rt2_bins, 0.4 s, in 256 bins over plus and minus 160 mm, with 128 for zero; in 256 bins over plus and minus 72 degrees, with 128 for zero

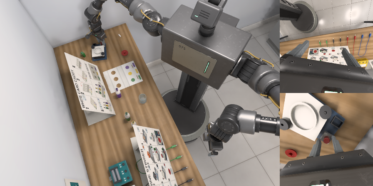R 85 -730 52, 0 -1 -100, -7 -100 1, 36. L 400 259 327, 0 0 -100, 83 55 0, 110. Base. Camera 719 159 1338, -31 -28 -91, -57 82 -6

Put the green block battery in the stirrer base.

0 155 116 154 128 128 93 171 128 128 128 128 128 128 0 128 128 128
